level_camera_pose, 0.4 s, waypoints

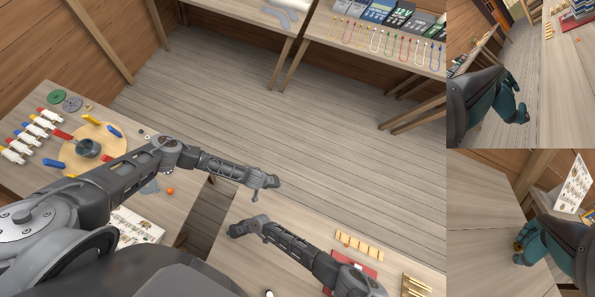R 74 978 -130, -1 100 0, -93 0 -37, 31, tips 15 24 124, 24 70 125, 7 70 125, -10 40 66. L 227 838 93, 0 100 0, -100 0 -7, 18, tips 17 -24 107, 17 -70 108, 6 -43 74, -10 -40 66. Base. Camera 995, 0 94 33, 100 0 0
R518745218499600500407500463031t500500500i500500500m500500500r500500500 L557710273500600500400500493018t500500500i500500500m500500500r500500500 B500500500

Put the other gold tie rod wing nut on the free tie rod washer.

Rm500499500 Lt501500501m500500499
